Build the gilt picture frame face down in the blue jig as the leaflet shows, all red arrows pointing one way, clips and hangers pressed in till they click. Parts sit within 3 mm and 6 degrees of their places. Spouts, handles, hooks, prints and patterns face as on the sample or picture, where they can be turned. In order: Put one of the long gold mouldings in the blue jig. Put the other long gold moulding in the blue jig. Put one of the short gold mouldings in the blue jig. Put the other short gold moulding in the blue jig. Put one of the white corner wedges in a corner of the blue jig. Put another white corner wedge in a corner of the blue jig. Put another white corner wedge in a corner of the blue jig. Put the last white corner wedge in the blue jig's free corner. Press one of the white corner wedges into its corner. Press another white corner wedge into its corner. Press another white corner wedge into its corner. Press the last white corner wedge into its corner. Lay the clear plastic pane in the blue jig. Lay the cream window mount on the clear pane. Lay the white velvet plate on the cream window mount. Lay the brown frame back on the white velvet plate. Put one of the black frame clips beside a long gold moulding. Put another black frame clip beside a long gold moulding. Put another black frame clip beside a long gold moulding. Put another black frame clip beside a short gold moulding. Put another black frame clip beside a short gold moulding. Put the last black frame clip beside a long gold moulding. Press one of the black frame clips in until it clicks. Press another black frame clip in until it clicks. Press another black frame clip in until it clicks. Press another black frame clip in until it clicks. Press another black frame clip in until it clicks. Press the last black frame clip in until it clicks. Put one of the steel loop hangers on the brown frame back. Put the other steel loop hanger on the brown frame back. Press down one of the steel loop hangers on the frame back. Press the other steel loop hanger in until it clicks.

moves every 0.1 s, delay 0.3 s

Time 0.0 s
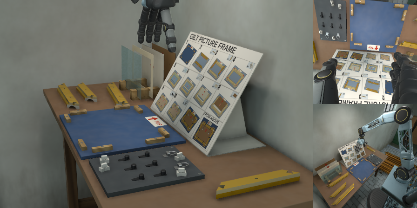C518 R497558590500600500460500592152t500408676i530590678m500590678r470590678e410425548

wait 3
Re503497501
R500501500e505494501
Re506492501
Re506492501
Re507490501
Re508489501
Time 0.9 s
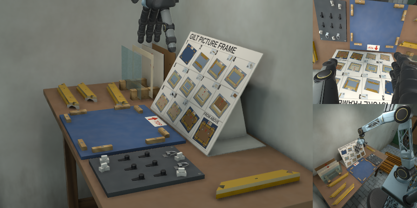C518 R497558590499600500460500592152t500408676i530590678m500590678r470590678e410424548

Re509488502
Re510487502
Re511486502
Re512486502
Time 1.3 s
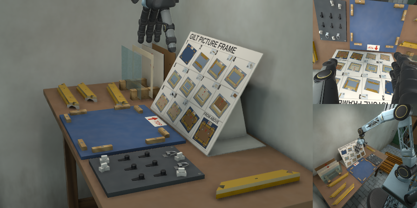C518 R497558590499600500460500592152t500408676i530590678m500590678r470590678e413420549

Re512486503
Re512486503
Re512487503
Re511487503
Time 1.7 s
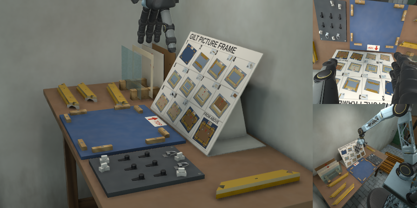C518 R497558590499600500460500591152t500408676i530590678m500590678r470590678e418415550

Re511488504
Re511488504
Re511488503
Re511488503
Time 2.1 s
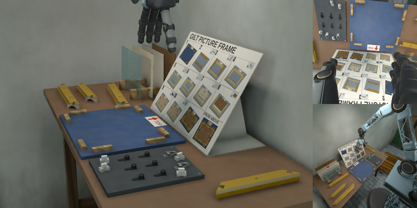C518 R497558590499600500460500592152t500408676i530590678m500590678r470590678e423409551

Re511489504
Re511489504
Re510490503
Re508492503
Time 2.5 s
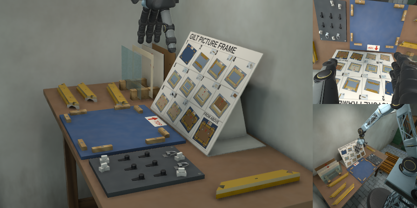C518 R497558590499600500460500591152t500408676i530590678m500590678r470590678e427404552

R500499500e506494502
Re504495502
hold
Re502497501
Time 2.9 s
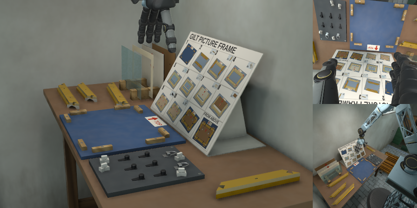C518 R497558590499600500460500592152t500408676i530590678m500590678r470590678e431400554

hold
hold
hold
hold
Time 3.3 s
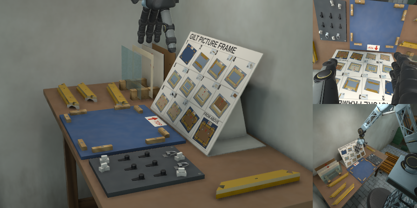C518 R497558590500600500460500592152t500408676i530590678m500590678r470590678e433399554

hold
B508500505
B522500512
B533501519
B532501519
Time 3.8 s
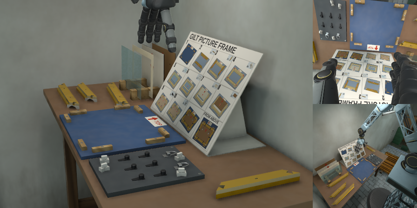C518 R497558590500600500460500592152t500408676i530590678m500590678r470590678e433399554

B520500512
hold
hold
hold
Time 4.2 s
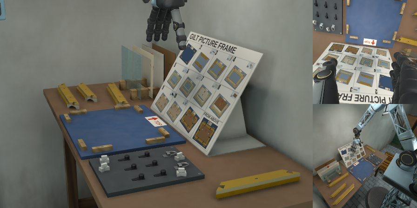C518 R505558604499600500455500589152t500408676i530590678m500590678r470590678e442399563

hold
hold
hold
hold
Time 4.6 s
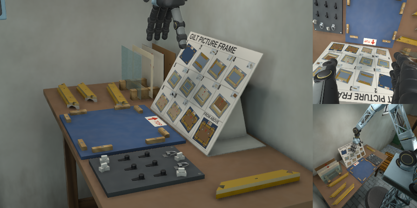C518 R505558604500600500455500589152t500408676i530590678m500590678r470590678e443399565

hold
R492499507500497500500
R481499514500493500500t500504500i500496500m500496500r500496500
R467507525500487500500t500507500i500493500m500493500r500493500
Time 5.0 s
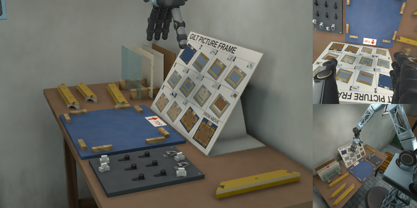C518 R505558604500600500455500589152t500408676i530590678m500590678r470590678e443399565

R458518532500483500500t500510500i500490500m500490500r500490500
R452526538500481500500t500510499i500490499m500490499r500490499
R451528539500481500500t500509499i500490499m500490499r500490499
R450528539500480500500t500507500i500490500m500490500r500490500
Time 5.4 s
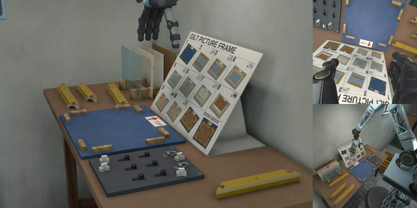C518 R496559611500600500444500583148t500413676i530584679m500584679r470584679e441397567

R450528539500480500500t500506500i500490500m500490500r500490500
R450528539500480500500t500507500i500489500m500489500r500489500
R450528539500480500500t500507500i500489500m500489500r500489500
R449528538500480500500t500508499i500489500m500489500r500489500
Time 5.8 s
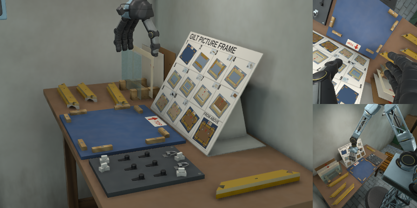C518 R475571626500600500423500564124t500424676i530571678m500571678r470571678e440400580

R450528538500481500500t500508499i500489500m500489500r500489500
R450528538501481500500t500509500i500489500m500489500r500489500
R450528539501480500500t500510500i500489500m500489500r500489500
R450528539500480500500t500510500i500489500m500489500r500489500
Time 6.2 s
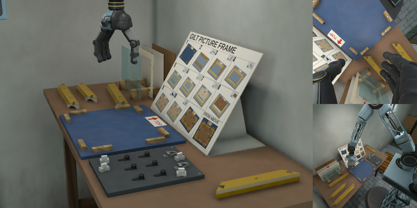C518 R455583642500600499408500540102t500432676i530557678m500557678r470557678e436406598

R450528539500480500500t500511500i500488500m500488500r500488500
R450527539500480500500t500510500i500490500m500490500r500490500
R450527538501480500500t500510500i500495500m500495500r500495500e468524546
R450527538501480500500t500511500i500497500m500497500r500497500e466525544
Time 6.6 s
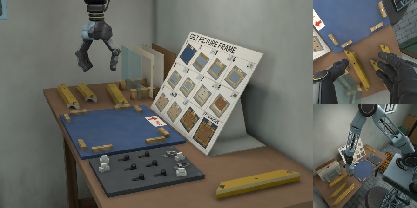C518 R434594657500600499401500513078t500443676i530544678m500544678r470544678e429414618

R450528538501481500500t500512500r500498500
R452528537500481500500t500502500i500498500m500498500r500498500
R456528534500483500500t500508498i500494499m500494499r500494499
R468526524501487500500t500502500i500499500m500499500r500499500
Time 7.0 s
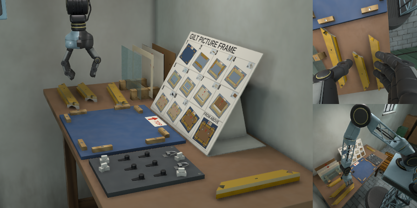C518 R413606673500600500401500484059t500454676i530537678m500537678r470537678e416424637

R481522514501493500500t500502500i500499500m500499500
R493513505501497500500t500502500i500502500m500502500r500502500
Rt500502500i500502500m500502500
Rr500501500
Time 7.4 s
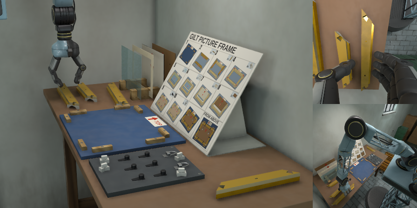C518 R397617685500600499407500464050t500460675i530533678m500533678r470533678e405436650

hold
hold
hold
hold
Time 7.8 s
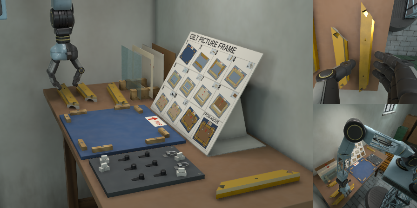C518 R396619686500600500407500462050t500462676i530535678m500535678r470535678e404439652

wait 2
R499508502
R497516504
R496523504
R497524503
R499521501
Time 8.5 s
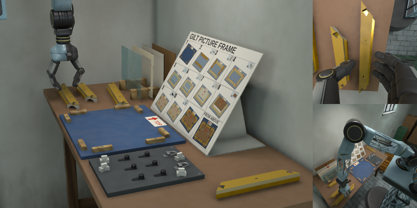C518 R396621686500600500407500462050t500462676i530535678m500535678r470535678e403440652

R500516500
R500508500
hold
hold
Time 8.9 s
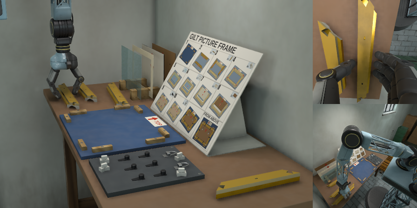C518 R395630687500600500407500462050t500462676i530535678m500535678r470535678e402449656

hold
Rt500501500i500499500m500499500r500499500
R500500500t500504500i500496500m500496500r500496500
hold
Rt500504500i500496500m500496500r500496500
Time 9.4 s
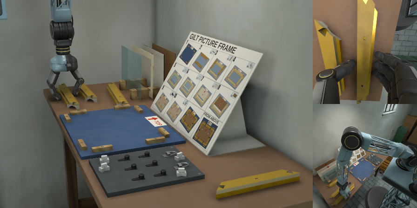C518 R395632687500600500407500462050t500462676i530535678m500535678r470535678e401450657

Rt500504500i500496500m500496500r500496500
Rt500504500i500496500m500496500r500496500
Rt500499500i500496500m500496500r500496500
Rt500503500i500499500m500499500r500499500
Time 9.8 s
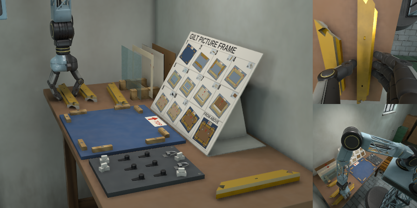C518 R395632687500600500407500462042t500466676i530531678m500531678r470531678e401450657

Rt500512497i500495499m500496499r500495499
Rt500521494i500492498m500492498r500492498
R500498500t500522492i500490497m500490497r500490497
R501488499500501500500t500522493i500488497m500488497r500488497
R502478495500504500500
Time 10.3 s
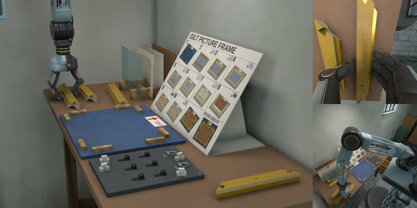C518 R395632687500600500407500462038t500467676i530529678m500529678r470529678e401450657

R506472483500515500500
R510473470500526500500
R513483461500534500500
R514493457500538501500
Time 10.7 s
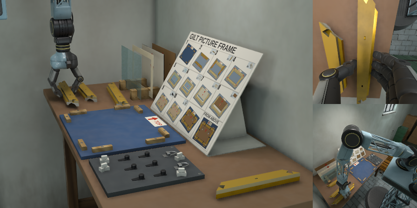C518 R396627686500600500407500464036t500469675i530529678m500529678r470529678e401446656

R515499456499539501500
R516499456499539500500
R515500456499539500500
R515500455500539500500
